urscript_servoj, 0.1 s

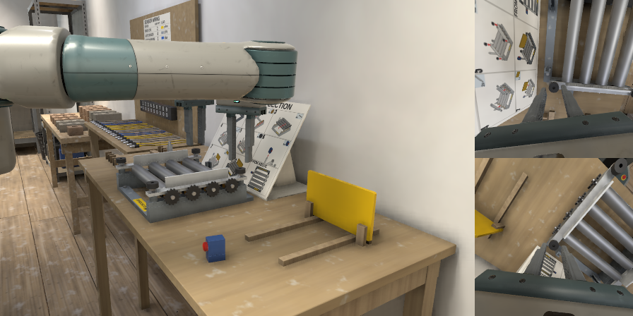R joints 89 34 -84 94 -91 95 -140, 644 -177 132, 0 0 -100, -34 94 0, 38. L joints 96 21 -98 79 -83 85 150, 694 100 127, 0 0 -100, -100 -6 0, 38. Torso joints 676. Base. Camera -27 -907 375, 65 72 -24, 74 -67 1
servoj([1.5482, 0.5913, -1.4743, 1.6405, -1.5824, 1.6530, -2.4394]) # right
rq_move(179) # right
servoj([1.6801, 0.3705, -1.7099, 1.3760, -1.4516, 1.4911, 2.6247]) # left
rq_move(178) # left
set_torso([0.676])
set_base([0.000, 0.000, 0.0000])

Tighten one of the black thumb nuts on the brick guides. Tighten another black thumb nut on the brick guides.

servoj([1.5283, 0.5863, -1.4842, 1.6395, -1.6057, 1.6420, -2.2550]) # right
servoj([1.6604, 0.3672, -1.7253, 1.3815, -1.4732, 1.4678, 2.7125]) # left
set_base([0.000, 0.000, 0.0002])
